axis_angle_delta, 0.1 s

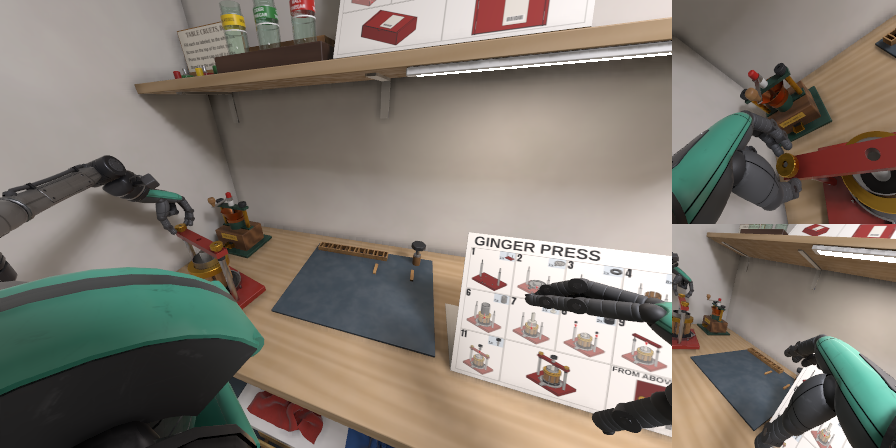R 374 1 272, -4 64 -77, 49 68 54, 96, tips 15 -12 123, 21 106 124, 4 106 125, -13 107 122, -28 104 102. L 161 823 223, 0 0 -100, -85 -52 0, 36, tips 15 -21 124, 24 -73 125, 7 -72 125, -10 -41 63, -22 -39 56. Base. Head 46 26. Camera 98 66 527, 59 64 -48, 71 -70 -5

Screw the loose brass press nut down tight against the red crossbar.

right position: 0.0 0.0 0.0
left position: -0.1 -0.1 0.1; rotation: 0.00 0.00 1.00 14.0; gripper: 3.6; thumb: 0.0 0.1 0.0; index: 0.0 0.0 0.0; middle: 0.0 0.0 0.0; ring: 0.0 0.0 0.2; little: 0.1 -0.1 0.1
base: 0.0 0.0 0.0
head: -0.1 -0.1
